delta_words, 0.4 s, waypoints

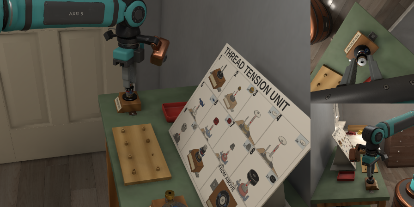R -71 528 1044, 0 100 0, 44 0 90, 26. Camera 616, 1 50 86, 100 -2 0

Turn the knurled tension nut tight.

R right 0 ccw 63
